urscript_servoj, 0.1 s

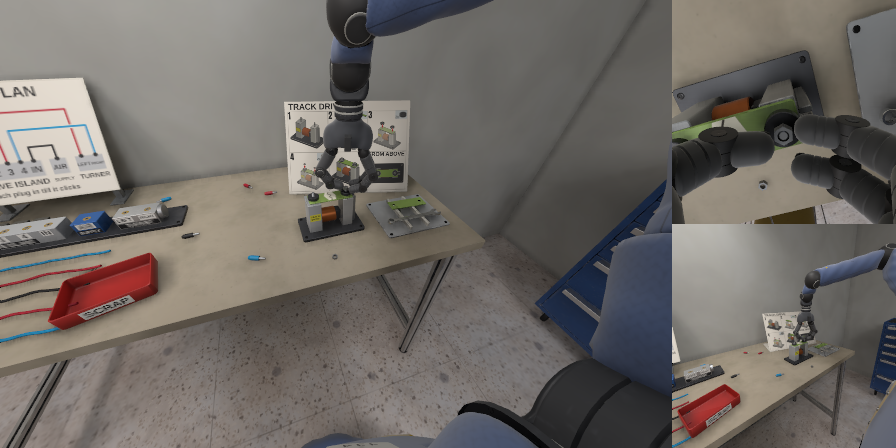R joints 143 34 -126 121 -67 34 -83, 629 -176 121, 0 0 -100, -29 -96 0, 12, tips 0 -18 159, 15 16 160, -15 16 160. Torso joints 458. Base. Head -14 40. Camera 137 -25 433, 74 -18 -64, -24 -97 0
servoj([2.4903, 0.5975, -2.1911, 2.1087, -1.1660, 0.5982, -1.4512])
rq_move(235)
set_thumb([0.000, -0.018, 0.159])
set_index([0.015, 0.016, 0.160])
set_middle([-0.015, 0.016, 0.160])
set_torso([0.458])
set_base([0.000, 0.000, 0.0000])
set_head([-0.2460, 0.6966])

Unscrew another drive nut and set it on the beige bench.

servoj([2.4672, 0.6017, -2.1590, 2.1031, -1.1935, 0.5940, -1.0241])
set_index([0.015, 0.017, 0.160])
set_middle([-0.015, 0.016, 0.159])
set_base([0.000, 0.000, 0.0001])
